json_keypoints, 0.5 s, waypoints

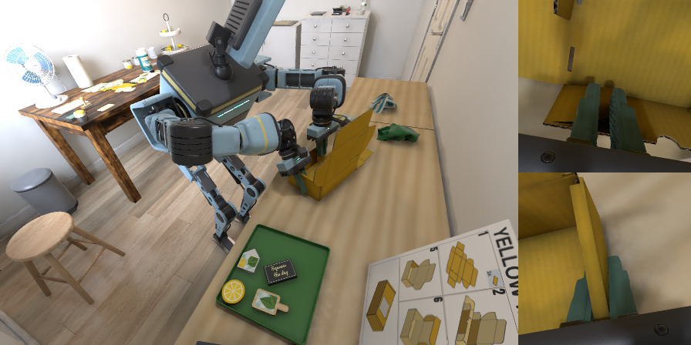R 555 -56 25, 56 -8 -82, -13 -99 0, 9. L 515 115 55, 10 0 -99, -14 -99 -1, 11. Base. Camera 836 -555 594, -53 54 -66, 75 66 -7
{"right": {"points": [488.0, -46.8, 123.9, 557.3, -42.0, 24.9, 553.4, -70.6, 25.0]}, "left": {"points": [502.2, 115.8, 174.3, 512.4, 99.9, 54.8, 516.8, 131.1, 55.1]}, "base": [0.0, 0.0, 0.000]}

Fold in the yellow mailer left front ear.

{"right": {"points": [488.5, -46.3, 116.7, 558.9, -48.3, 19.0, 555.8, -68.0, 19.2]}, "left": {"points": [535.5, 136.5, 229.1, 542.4, 125.8, 109.4, 545.3, 146.0, 109.5]}, "base": [-0.1, -0.2, 0.000]}
